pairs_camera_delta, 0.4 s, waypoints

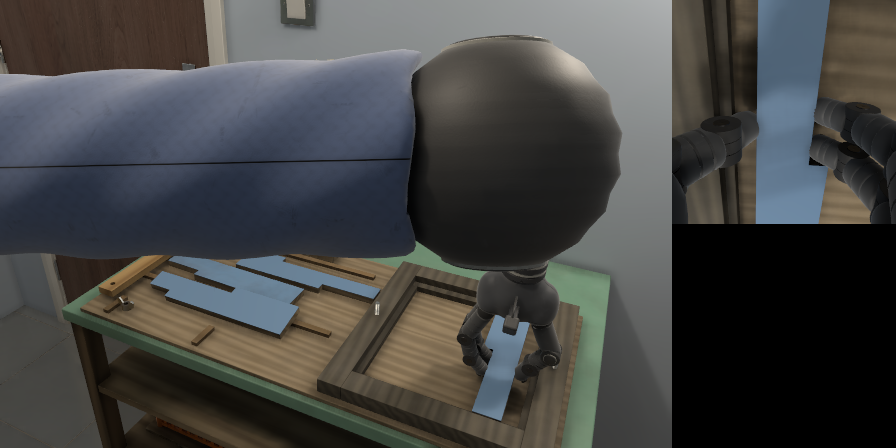R 258 215 878, 1 84 54, -90 -23 37, 35, tips 0 -29 176, 15 29 178, -15 29 178. Base. Camera 648, 1 -88 -47

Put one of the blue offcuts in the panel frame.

position x=+1 y=+3 z=+1 rotation rx=-1.7 ry=-0.3 rz=+0.4 grip=-15 thumb thumb_x=+0 thumb_y=+24 thumb_z=-9 index index_x=+0 index_y=-22 index_z=-7 middle middle_x=+0 middle_y=-22 middle_z=-7 | base forward=+0 left=+0 turn_left=+0.0
